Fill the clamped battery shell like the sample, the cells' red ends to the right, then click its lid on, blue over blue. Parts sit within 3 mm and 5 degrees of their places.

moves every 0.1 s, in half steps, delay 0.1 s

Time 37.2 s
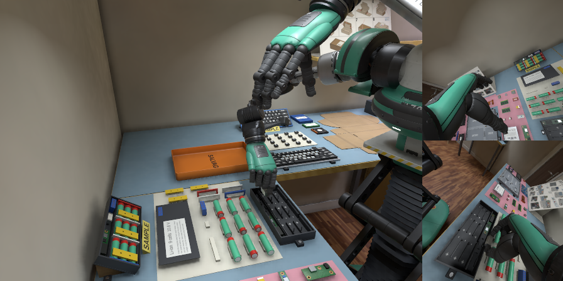C524 R536611415500600504520504402015t515527624i515568625m506545565r490542558l478541552e565553511 L531527365500600500590500543096t515512623i521394624m504394625r487393622l472396602e603524323

R500532500
R502532501
R500524500
R500514500
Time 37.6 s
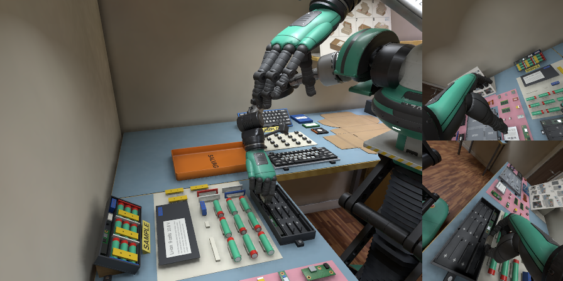C524 R536617415500600504520504402015t515527624i515568625m506545565r490542558l478541552e565556510 L531527365500600500590500543096t515512623i521394624m504394625r487393622l472396602e603524323

hold
hold
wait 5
R500502500501500498500
R499506502504502495500
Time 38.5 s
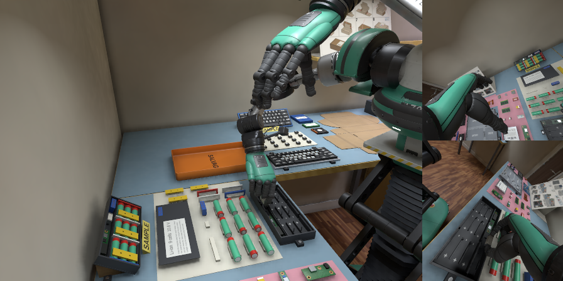C524 R536618415499600504520504402015t515527624i515568625m506545565r490542558l478541552e565556510 L531527365500600500590500543096t515512623i521394624m504394625r487393622l472396602e603524323

R498508501504502493500
R498510499504502495500
R500512500
R502512501
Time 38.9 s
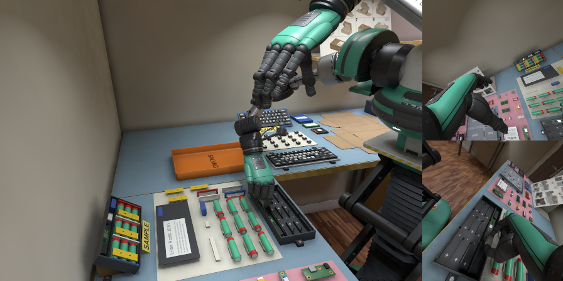C524 R536619415503600506519505402015t515527624i515568625m506545565r490542558l478541552e565557508 L531527365500600500590500543096t515512623i521394624m504394625r487393622l472396602e603524323

R499510502
R500510500
R500510500
R500512500
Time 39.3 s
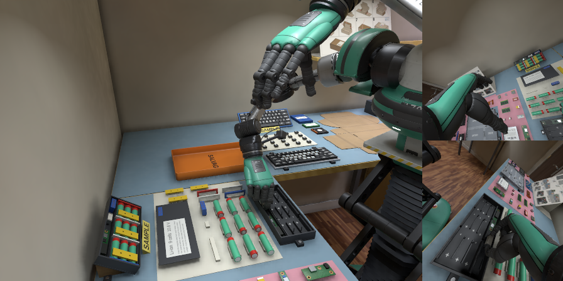C524 R536622415503600506519505402015t515527624i515568625m506545565r490542558l478541552e565558508 L531527365500600500590500543096t515512623i521394624m504394625r487393622l472396602e603524323

R500510500
R502508501
R502506501
Rt502507499r500501500
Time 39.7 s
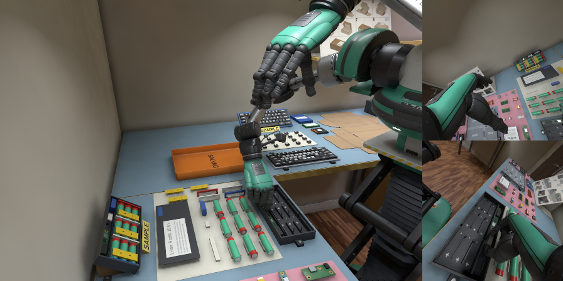C524 R536624415503600506519505402015t515527624i515568625m506545565r490542558l478541552e565559507 L531527365500600500590500543096t515512623i521394624m504394625r487393622l472396602e603524323

hold
R500500500
hold
Rt501505499i500495499
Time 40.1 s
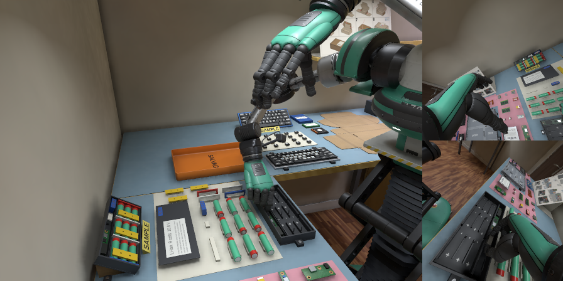C524 R536624415503600506519505402014t516527624i515568625m506545565r490542558l478541552e565559507 L531527365500600500590500543096t515512623i521394624m504394625r487393622l472396602e603524323

Rt500502500i500498500
R500498500t500499500i500501500
Rt500499500i500501500
R500496500t500498500i500502500
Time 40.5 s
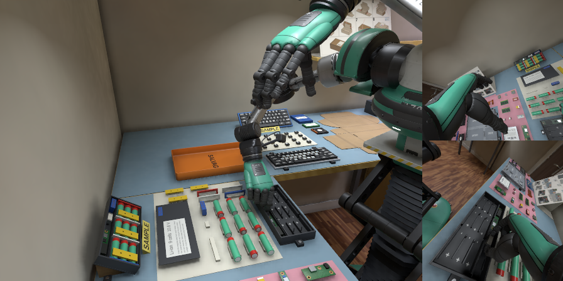C524 R536624415503600506519505402016t516526624i515568625m506545565r490542558l478541552e565559507 L531527365500600500590500543096t515512623i521394624m504394625r487393622l472396602e603524323

R500492500t500498500i500502500
R500484500
R500470500t500498500m500499504r500500502l500499502
R500456500t500498500m500499506r500500504l500500503
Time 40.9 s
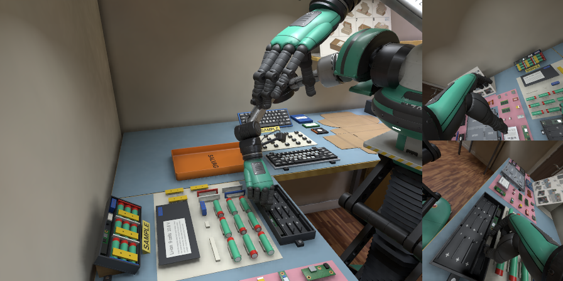C524 R536623415503600506519505402019t515524624i515571625m506545565r490542558l478541552e565559508 L531527365500600500590500543096t515512623i521394624m504394625r487393622l472396602e603524323

R500460500m500499507r500500504l500499503
R500472500m500500505r500498505
Rm500500503l500500502
R500494500m500500502r500499503l500500502
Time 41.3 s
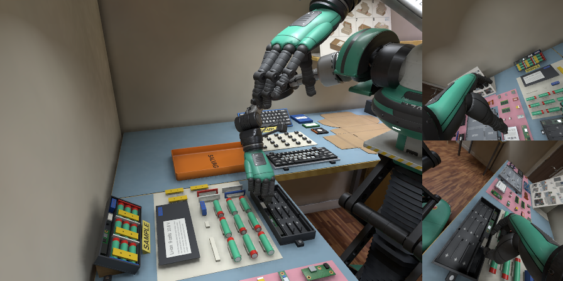C524 R536616415503600506519505402020t515522624i515571625m506544572r490542562l478540556e565556509 L531527365500600500590500543096t515512623i521394624m504394625r487393622l472396602e603524323

Rr500500502
Rl500500502
hold
Rt500499500i500502500l501500501
Rt499493501i499509501
Rt499481502i499521502
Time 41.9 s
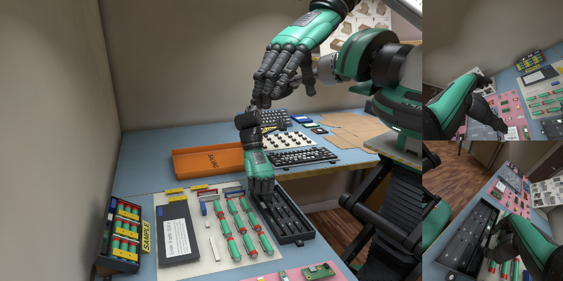C524 R536615415503600506519505402021t515522624i515573625m506543574r490540566l478540559e565556509 L531527365500600500590500543096t515512623i521394624m504394625r487393622l472396602e603524323

Rt500472500i500528499l500499501
Rt501474497i501523496
Rt501484497
hold
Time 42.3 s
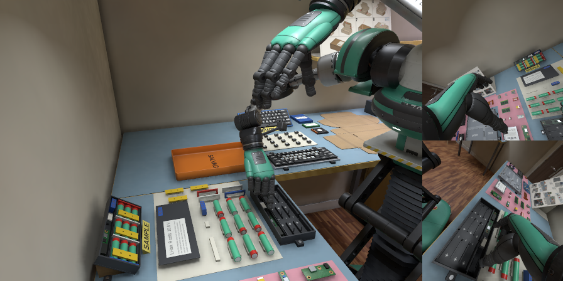C524 R536615415503600506519505402061t515495625i515599626m506544574r490540566l478539559e565556509 L531527365500600500590500543096t515512623i521394624m504394625r487393622l472396602e603524323

hold
hold
R494500500t500504501i500496500
R484500499t500510501i500491500
R455502497498500501500t500514501i500491500
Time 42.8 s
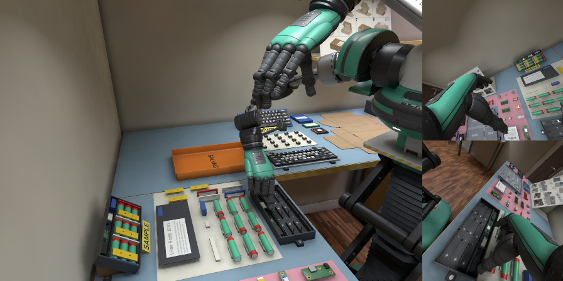C524 R535615415503600506519505402067t515489623i515599626m506544574r490540566l478539560e565556509 L531527365500600500590500543096t515512623i521394624m504394625r487393622l472396602e603524323

R428504497t500512498i500494498
R403504496498500501500t500511492i500493490e473510457
R391504495497500503500t500512485i500489483
R385504495497498503500t500510485i500490484
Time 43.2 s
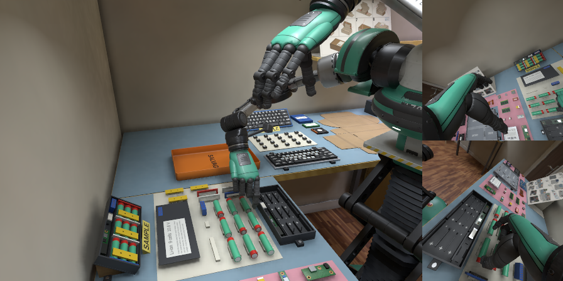C524 R522616415503600504519504402045t516506622i515587624m506544574r490540566l478539560e561558503 L531527365500600500590500543096t515512623i521394624m504394625r487393622l472396602e603524323

R387506494497498503500t500504496i500499499
R397510494497500503500t500504497i500498500m500500498r500500498l501500498
R411514497497500503500t500501498i500500499m500500501r500499500l501500500
R440518499t499501499i500497497m500500499r500500499l501500500
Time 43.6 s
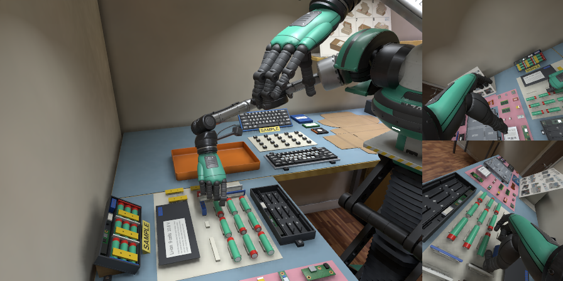C524 R500617413502600502520501402031t516515611i515579613m506544573r490540566l478539559e554560488 L531527365500600500590500543096t515512623i521394624m504394625r487393622l472396602e603524323

R467520499t500502500i501498498m500500497r500500497l500501498
R487516500t500502500i500497499r500500497l500500497
R496508501i500498499m500500497r500500497l500500497
Rt500501499i500499499m500500497r500500497l500500498
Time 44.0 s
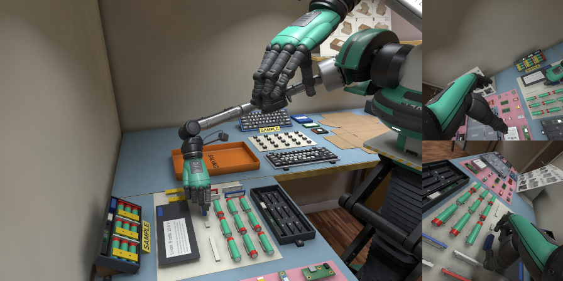C524 R491621413501600501520501402027t515518609i516576609m506544571r490540563l479540557e552561479 L531527365500600500590500543096t515512623i521394624m504394625r487393622l472396602e603524323

R502502501499500502500t501499498i500501499m500500504r500500502l500500502
Rl500500502
hold
R500498500r500500502l500500502
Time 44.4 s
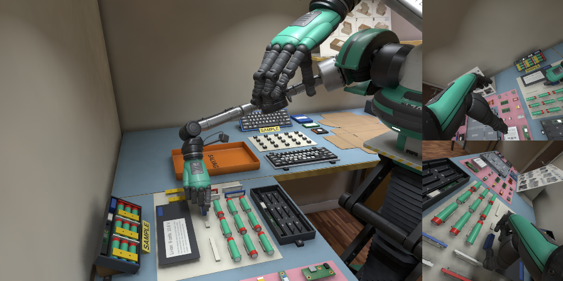C524 R491622413500600501520501402027t516518607i516576608m506543573r490540563l478539557e552561480 L531527365500600500590500543096t515512623i521394624m504394625r487393622l472396602e603524323

Rr500500502
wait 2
R500502500
R500504500
R501508498
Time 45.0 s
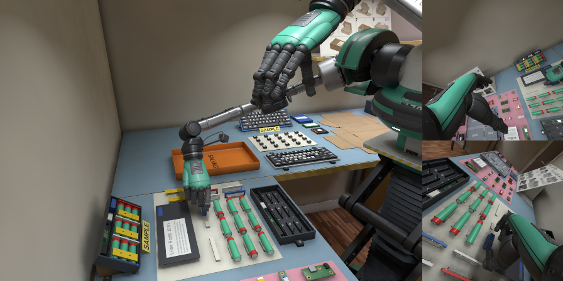C524 R491622413500600501520501402028t516517607i516576608m506544574r490540566l478539559e552561479 L531527365500600500590500543096t515512623i521394624m504394625r487393622l472396602e603524323

R501512498
R502512499500502500500
R502508501
R500502500
